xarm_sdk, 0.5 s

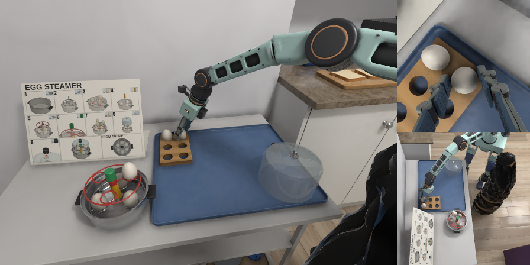R 735 -367 50, 40 -11 -91, -26 -97 0, 47. Base. Camera 485 306 544, 21 -79 -57, -97 -25 0
arm.set_servo_cartesian([734.7, -367.0, 50.0, 179.9, -24.5, -15.0])
arm.set_gripper_position(287)
base.move(0.0, 0.0, 0.0)

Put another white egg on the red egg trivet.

arm.set_servo_cartesian([734.9, -367.4, 49.6, 179.9, -24.6, -15.0])
arm.set_gripper_position(241)
